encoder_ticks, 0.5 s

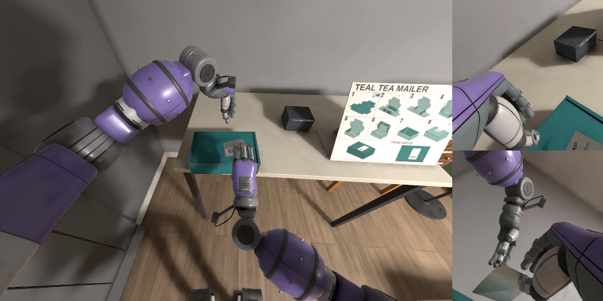R joints 29 23 -56 111 -98 -60 99, 470 -38 143, 96 -1 -27, 27 -1 96, 10, tips 16 38 121, 21 61 123, 4 65 124, -12 64 122. L joints 94 18 -59 80 54 -75 33, 614 -11 176, -13 -12 -98, -93 37 8, 19, tips 15 -30 124, 21 -64 125, 4 -64 125, -12 -65 122. Torso joints 420. Base. Head 0 50. Camera 167 0 517, 64 0 -77, 0 -100 0
2380,2311,1417,3316,934,1367,3178,10,16,38,121,21,61,123,4,65,124,-12,64,122,3120,2256,1375,2956,2665,1195,2425,19,15,-30,124,21,-64,125,4,-64,125,-12,-65,122,420,0,0,2048,2048,2616

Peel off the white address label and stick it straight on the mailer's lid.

2389,2307,1430,3333,959,1383,3150,2,16,42,121,21,57,123,4,62,124,-12,60,122,3119,2256,1375,2955,2664,1195,2424,20,15,-29,124,21,-64,125,4,-65,125,-12,-65,122,420,0,0,2048,2048,2616
